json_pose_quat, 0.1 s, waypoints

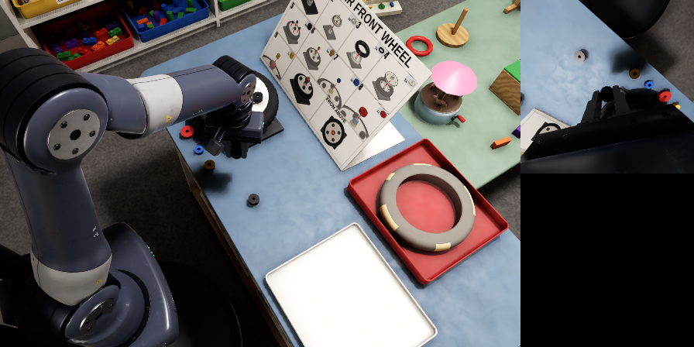R 438 150 101, -1 0 -100, -81 59 1, 24. Base. Camera 249 -266 843, 24 41 -88, 86 -51 0
{"arm": {"position": [0.438, 0.150, 0.101], "rotation": [0.005, 0.452, -0.892, -0.002], "gripper": 0.024}, "base": [0.000, 0.000, 0.000]}

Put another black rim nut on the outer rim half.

{"arm": {"position": [0.463, 0.193, 0.131], "rotation": [0.003, 0.682, -0.731, -0.005], "gripper": 0.000}}
